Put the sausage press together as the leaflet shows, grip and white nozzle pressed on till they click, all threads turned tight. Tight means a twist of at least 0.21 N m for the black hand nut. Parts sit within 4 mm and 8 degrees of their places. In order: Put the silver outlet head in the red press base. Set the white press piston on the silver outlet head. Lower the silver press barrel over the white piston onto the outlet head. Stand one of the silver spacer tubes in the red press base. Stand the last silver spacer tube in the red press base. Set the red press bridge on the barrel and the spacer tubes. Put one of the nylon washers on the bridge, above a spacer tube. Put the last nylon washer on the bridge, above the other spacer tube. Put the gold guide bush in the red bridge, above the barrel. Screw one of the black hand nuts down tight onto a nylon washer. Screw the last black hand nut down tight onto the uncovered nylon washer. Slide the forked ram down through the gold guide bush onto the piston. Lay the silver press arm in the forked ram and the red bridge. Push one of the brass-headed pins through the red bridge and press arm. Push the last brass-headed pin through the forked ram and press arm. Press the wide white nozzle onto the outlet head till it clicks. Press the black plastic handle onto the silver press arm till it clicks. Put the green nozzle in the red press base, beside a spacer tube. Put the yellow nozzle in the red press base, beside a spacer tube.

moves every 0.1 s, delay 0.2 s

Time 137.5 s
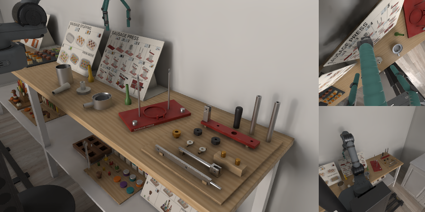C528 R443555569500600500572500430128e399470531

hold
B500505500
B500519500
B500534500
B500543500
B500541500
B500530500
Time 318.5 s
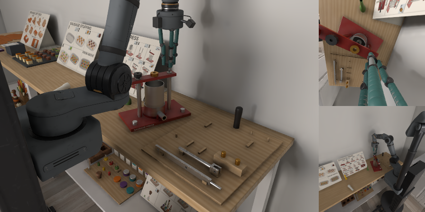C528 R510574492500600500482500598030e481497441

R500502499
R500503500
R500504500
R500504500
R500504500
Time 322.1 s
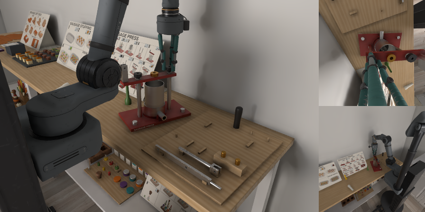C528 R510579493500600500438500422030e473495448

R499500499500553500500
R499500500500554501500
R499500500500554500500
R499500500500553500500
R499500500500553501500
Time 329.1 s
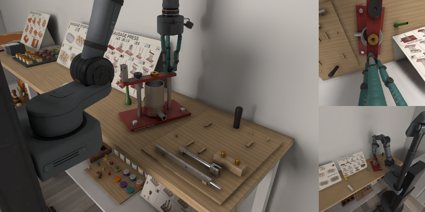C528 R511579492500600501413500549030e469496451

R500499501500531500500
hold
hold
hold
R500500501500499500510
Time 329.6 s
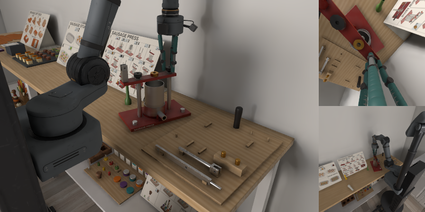C528 R510579492500600500445500584030e468497452

R500500501500496500507
R500500501500477501500
R500501500500456501500
R500501500500447500500
R500500500500446500500
R500500500500447500500
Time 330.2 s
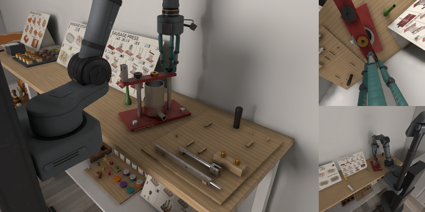C528 R511579493500600500414500551037e469496451

R500500500500447500500
R500500499500446500500
R500500499500446501500
R500500500501446501500
R500500501501446501500
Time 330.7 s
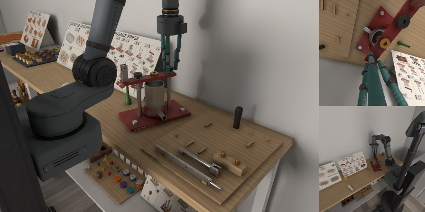C528 R510579492501600500411500454037e472496449

R500500500500447500500
R500500500500447500500
R500500500500446500500
R501500500500446500500
R500500500500446501500
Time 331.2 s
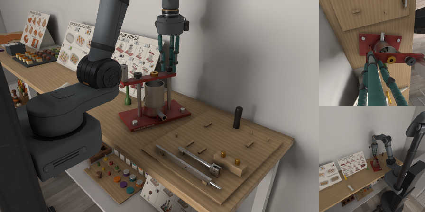C528 R510579493500600500503500400037e474496447

R500500500500447501500
R500500500500446500500
R500500500500446500500
R500500500500446501500
R500500500500446501500
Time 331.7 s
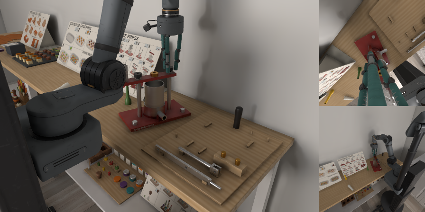C528 R510579493501600500582499443037e477496445

R500500500500446500500
R500500500500446500500
R500500500500446500500
R501500500500446501500
R501500500500447501500
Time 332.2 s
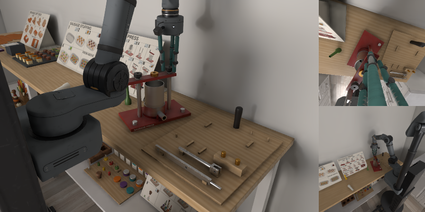C528 R510579493501600500587499550037e479497443

R500500500500446500500
R499500500500446500500
R499500500500451500463
R500500500
R501500500500502500500
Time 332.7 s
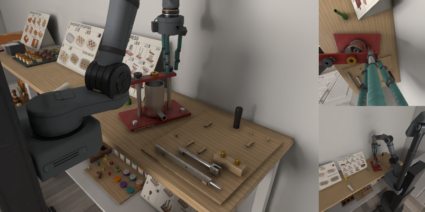C528 R510579493500600500514500599037e481497442

R500500500500528500500
R500500500500546500500
R500500501500553500500
R500500501500553500500
R501500501500553500500
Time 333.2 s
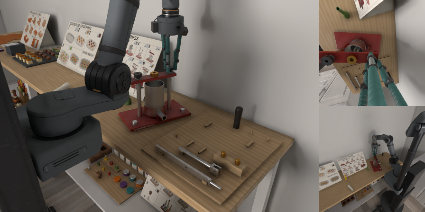C528 R510579492500600500547500588030e480497442

R501500501500553500500
R501499501500553500500
R501499501500553500500
R501499501500553500500
R501499501500552500500
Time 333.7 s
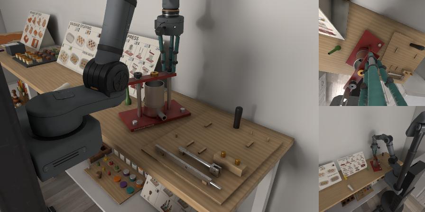C528 R510580492500600500600500497030e478496444

R501499501500552500500
R501499501500553500500
R501499501500553500500
R501499501500553500500
R501499501500553500500
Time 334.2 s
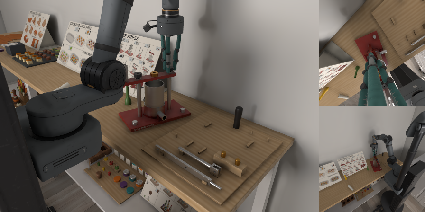C528 R510580492500600501560501420030e476496445

R501499500500553500500
R501499500500553500500
R501499500500553500500
R501499500500553500500
R501499500500553500500
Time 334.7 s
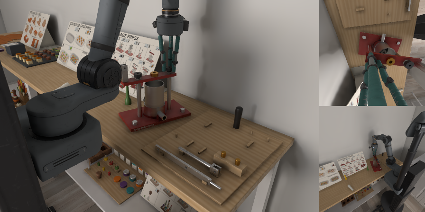C528 R510580493500600501464501407030e473496448

R501499500500552500500
R501499500500552500500
R501499500500553500500
R501499500500554500500
R501499500500553500500e499501502
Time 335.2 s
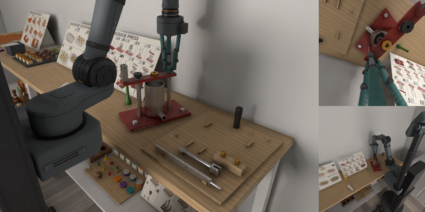C528 R510580493500600501402500480030e470496450

R500499500500552500500
R500499500500553500500
R500499500500549501500
R500499500500531501500
hold
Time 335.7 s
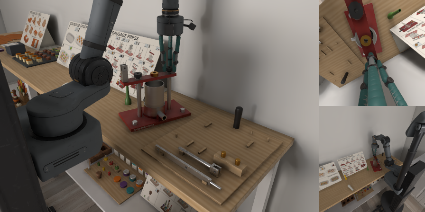C528 R510580493500600500431500572030e468497452

hold
hold
R500499500500500500510
R500500500500496500507
R500500500500477501500
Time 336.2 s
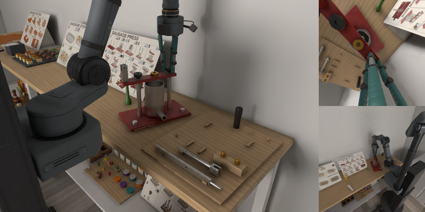C528 R511580493500600500445500583030e468497452

R500500500500457501500
R500500500500448500500
R500500499500446500500
R499500500500446500500
R500500500500446500500
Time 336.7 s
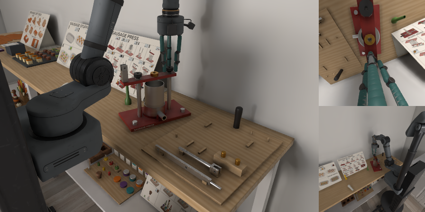C528 R511580493500600500403500524037e470496451

R500500500500446500500
R500500500500446501500
R500500500500446501500
R501500500501447501500
R500500500501447500500
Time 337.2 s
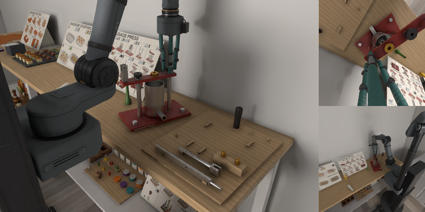C528 R510580493500600500430500429037e473496449

R500500499500446500500
R500500500500445500500
R500500500500446501500
R500500500500446501500
R500500500500447500500
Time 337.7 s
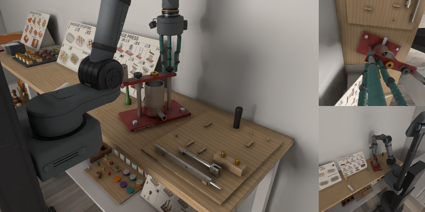C528 R510580493500600500524500403037e475496446

R500500500500446500500
R500500500500446500500
R500500500500446501500
R500500500500447501500
R500500500500447500500
